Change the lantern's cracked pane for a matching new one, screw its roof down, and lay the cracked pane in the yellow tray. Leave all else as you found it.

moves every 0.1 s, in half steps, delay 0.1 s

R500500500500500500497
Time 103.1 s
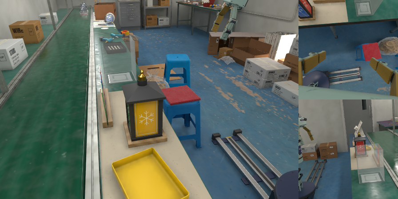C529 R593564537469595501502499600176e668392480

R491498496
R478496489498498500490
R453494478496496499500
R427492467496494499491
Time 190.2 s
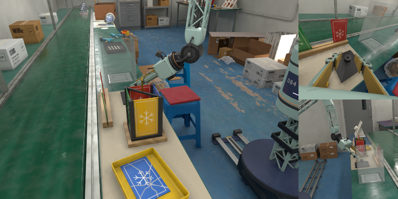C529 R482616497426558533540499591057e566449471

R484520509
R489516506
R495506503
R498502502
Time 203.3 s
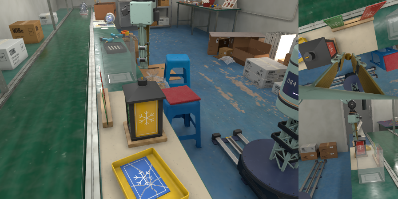C529 R494571462499600501516500599029e588419474

R496420428498482498500
R497430416498482498500
R495446403498482498500
R496464397500482498500
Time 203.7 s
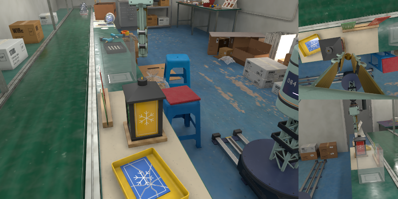C529 R493555447499600501503499600029e595413467

R496480399500484500500
R498492410498486500500
R497496432496490499500
R497500453496494499500
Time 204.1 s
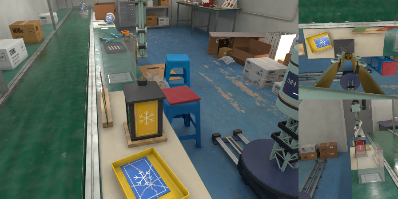C529 R492550427500600502492498600029e595415456

R499500475
R500502492498498502500
hold
hold
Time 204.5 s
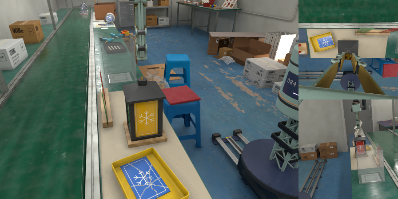C529 R492550422500600501490499599029e595417454

hold
hold
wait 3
R500514500
R500532498
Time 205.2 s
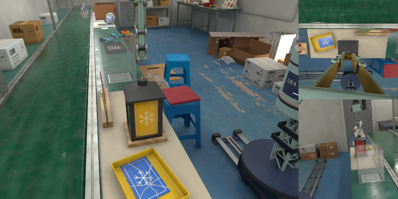C529 R492551422500600500490500599029e595416454

R498552498
R498556498
R498550500
R500540500
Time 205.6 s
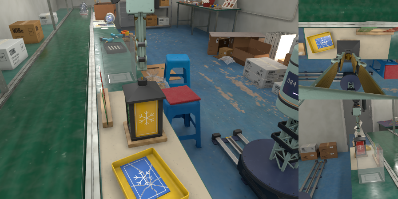C529 R492561422500600500490500599029e591420453

R500528500
R500520500
R500516500
R500514500
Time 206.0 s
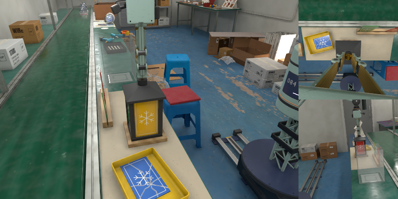C529 R492567422500600500490500599029e589423452

hold
hold
hold
R500502500500534500500
R502502500500568500500
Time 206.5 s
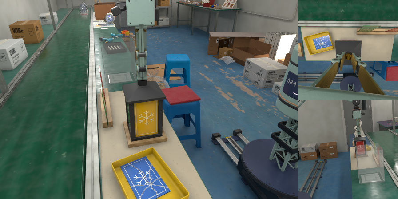C529 R492568422500600500490500599029e589423452

R500502500500582500500
R500502500500580500500
R500502500500582500500
R500502500500582500500
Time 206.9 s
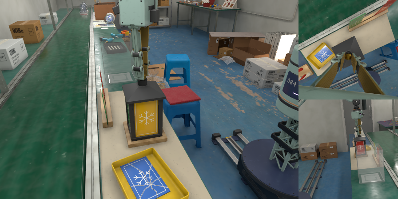C529 R492568422500600500542500591029e589423452

R500502500500582500500
R500502500500582500500
R500502500500580500500
R500502500500580500500
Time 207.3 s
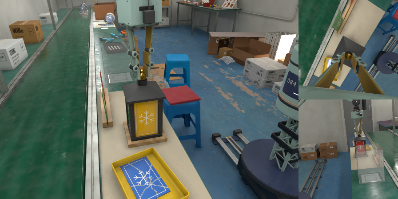C529 R492568422500600501587500550029e589423452

R500502500500582500500
R500502500500582500500
R500502500498580500500
R500502500500582502500
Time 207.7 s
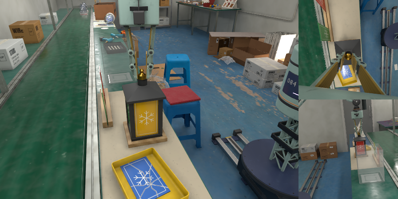C529 R492568422500600501600500493029e589423452

R498502500500582500500
R498502500500582500500
R498502500500582500500
R500502500500580502500
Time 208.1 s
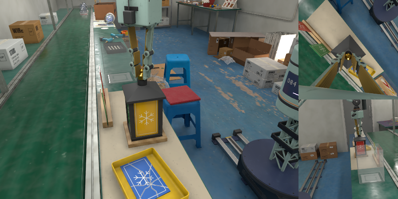C529 R492568422500600500578500437029e589424452

R498502500500580502500
R498502500500582500500
R498502500500582500500
R498502500500582500500
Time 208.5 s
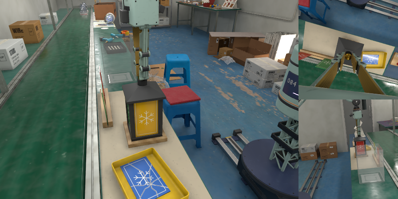C529 R492568422500600500529500404029e589423452

R500502500500580502500
R498502502500580502500
R498502502500582500500
R498502502500582500500
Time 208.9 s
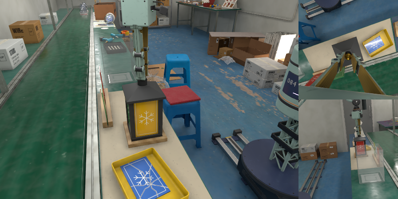C529 R492568422500600500470500405029e589423452

R498502500500582500500
R500502500500582502500
R500502502500580500500
R500502502500580500500
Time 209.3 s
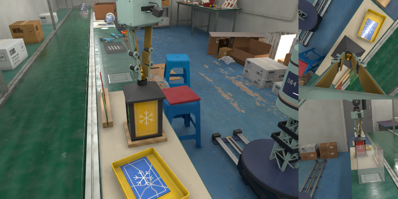C529 R492568422500600500420500439029e589423452

R500502502500582500500
R500502502500582502500
R500502502500582502500
R500502502500582500500
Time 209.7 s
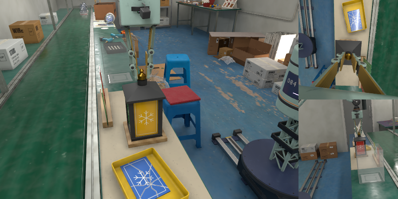C529 R492568422500600500400500495029e589424452

R500502500500580500500
R502502500500580500500
R502502502500582502500
R502502502500582500500
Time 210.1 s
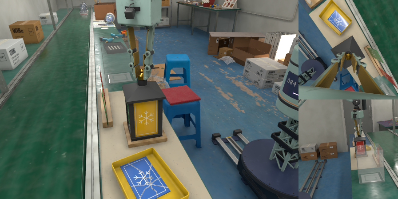C529 R492568422500600500415500552029e589424452

R500502502500576500500
R500502500500548500500
R502502500500518500500
hold
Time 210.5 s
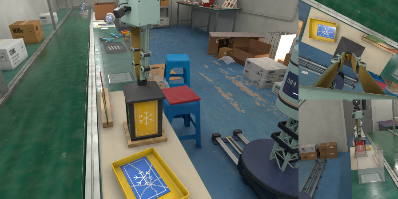C529 R492568422500600500451500587029e589423452

hold
hold
R502502502500500500510
hold
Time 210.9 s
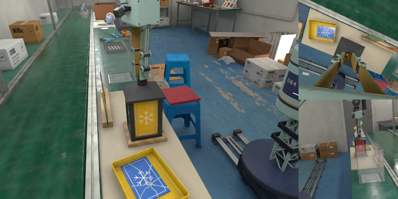C529 R492568422500600500452500588029e589423452

hold
R500502500
hold
hold
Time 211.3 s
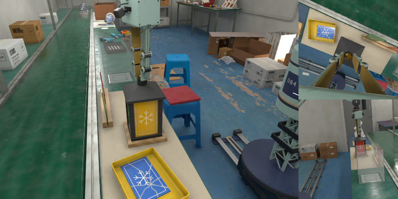C529 R492569422500600500452500588039e589423452

R500500500500494500500
R500500500500466500500
R500500500500436500500
R500500500500420500500
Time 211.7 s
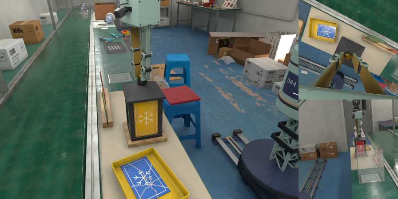C529 R492569422500600500444500583039e589423452

R500500500502418500500
R500500500502418500500
R500500500500418500500
R500500502500420498500
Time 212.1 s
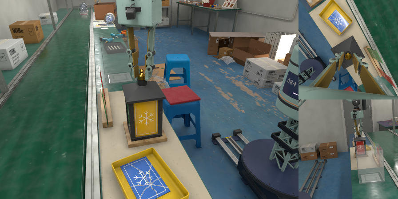C529 R492569422499600501407499536039e589423452

R500500500500420500500
R500500498500418500500
R502498500500418500500
R500500500500420500500
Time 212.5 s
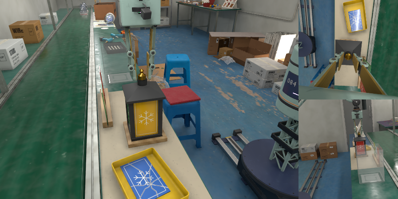C529 R492569422500600500403500477039e589423452

R500500500500420500500
R500500500500418500500
R500500500500418500500
R500500500500418500500
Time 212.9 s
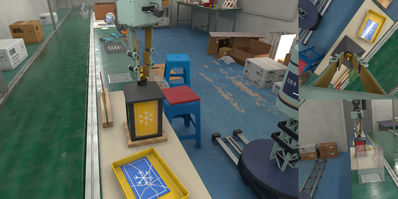C529 R492569422500600500433500426039e589423452

R500500500502420500500
R500500500502420500500
R500500500500420500500
R500500502500418500500
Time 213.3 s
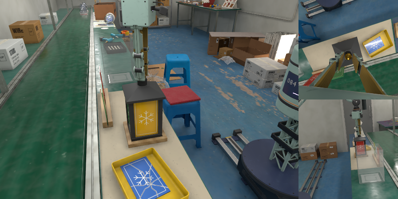C529 R492569422500600500487500401039e589423452

R500500500500418500500
R500500498500418500500
R500500500500420500500
R500500502502420500500
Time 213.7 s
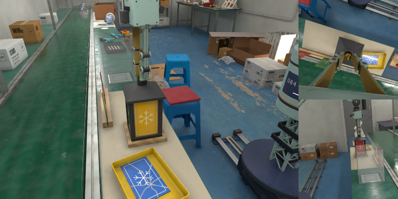C529 R492568422500600500545500411039e589423452

R500500500502420500500
R500500498500418500500
R500500500500418500500
R500500502500418500500
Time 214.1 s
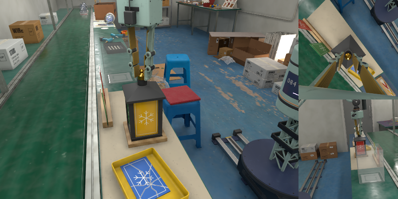C529 R492569422500600500588500452039e589423452

R500500500500420500500
R500500500500420500500
R500500500500418500500
R500500500500418500500
